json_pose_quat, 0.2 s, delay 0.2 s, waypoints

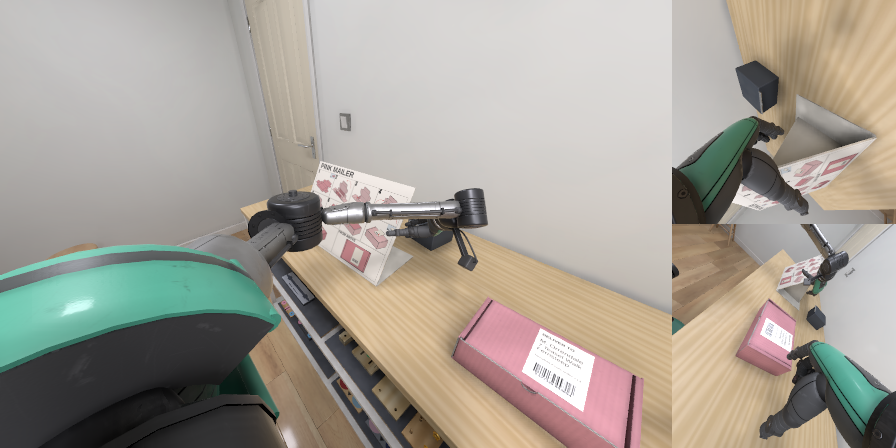R 482 -190 157, 12 3 -99, 18 98 5, 72, tips 15 -12 123, 15 106 124, 6 43 74, -10 40 66, -21 39 60. L 556 359 150, -29 85 -44, -88 -6 47, 96, tips 15 12 123, 21 -104 125, 3 -106 126, -13 -107 121, -28 -104 102. Base. Head 49 28. Camera 98 69 511, 53 67 -52, 76 -65 -6
{"right": {"position": [0.482, -0.190, 0.157], "rotation": [0.056, 0.094, 0.994, 0.022], "gripper": 0.072, "thumb": [0.015, -0.012, 0.123], "index": [0.015, 0.106, 0.124], "middle": [0.006, 0.043, 0.074], "ring": [-0.010, 0.040, 0.066], "little": [-0.021, 0.039, 0.060]}, "left": {"position": [0.556, 0.359, 0.150], "rotation": [0.178, -0.532, 0.662, 0.496], "gripper": 0.096, "thumb": [0.015, 0.012, 0.123], "index": [0.021, -0.104, 0.125], "middle": [0.003, -0.106, 0.126], "ring": [-0.013, -0.107, 0.121], "little": [-0.028, -0.104, 0.102]}, "base": [0.000, 0.000, 0.000], "head": [0.860, 0.495]}

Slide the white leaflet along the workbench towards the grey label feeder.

{"right": {"position": [0.482, -0.190, 0.156], "rotation": [0.058, 0.093, 0.994, 0.021], "gripper": 0.071, "middle": [0.005, 0.043, 0.074]}, "left": {"position": [0.557, 0.300, 0.157], "rotation": [0.179, -0.535, 0.661, 0.495], "index": [0.021, -0.106, 0.125], "middle": [0.004, -0.106, 0.126], "little": [-0.028, -0.105, 0.102]}, "head": [0.855, 0.497]}
